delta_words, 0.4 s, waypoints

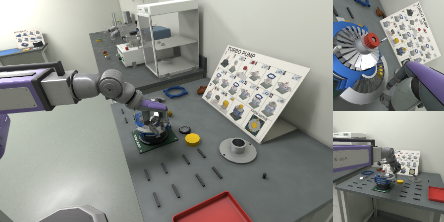R -66 400 502, 15 94 -30, 83 4 56, 0, tips 17 36 121, 16 60 122, 7 33 70, -8 29 64, -17 31 57. Base. Camera 516, -6 54 84, 99 11 0

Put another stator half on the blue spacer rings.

R left 4 away 6 tipaway 0t506537476i510457475m500500500r500500499l501499502 B500500500
